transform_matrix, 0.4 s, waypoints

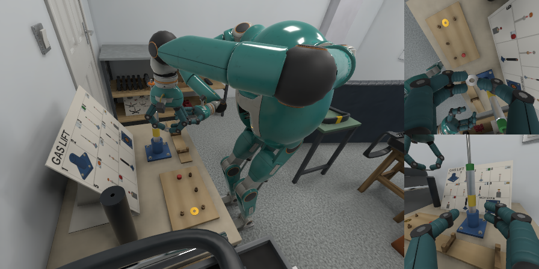R 402 -52 128, 94 35 2, 35 -94 -1, 45, tips 0 -31 145, 12 31 147, -12 31 147. L 500 146 223, 1 0 -100, 90 -44 1, 14, tips 0 17 130, 12 -14 130, -12 -14 130. Base. Camera 583 610 559, -32 -74 -60, -94 34 7
right matrix: -0.014 0.348 0.937 0.402 -0.013 -0.937 0.348 -0.052 1.000 -0.007 0.018 0.128; gripper: 0.045; thumb: 0.000 -0.031 0.145; index: 0.012 0.031 0.147; middle: -0.012 0.031 0.147
left matrix: 0.436 0.900 0.005 0.500 0.900 -0.436 -0.004 0.146 -0.002 0.007 -1.000 0.223; gripper: 0.014; thumb: 0.000 0.017 0.130; index: 0.012 -0.014 0.130; middle: -0.012 -0.014 0.130
base: 0.000 0.000 0.000

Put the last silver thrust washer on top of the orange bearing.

right matrix: -0.014 0.349 0.937 0.402 -0.013 -0.937 0.349 -0.052 1.000 -0.008 0.017 0.128; thumb: 0.000 -0.032 0.145
left matrix: 0.437 0.900 0.006 0.519 0.900 -0.437 0.004 0.062 0.007 0.004 -1.000 0.342; gripper: 0.000; thumb: 0.000 0.014 0.127; index: 0.012 -0.011 0.129; middle: -0.012 -0.011 0.129
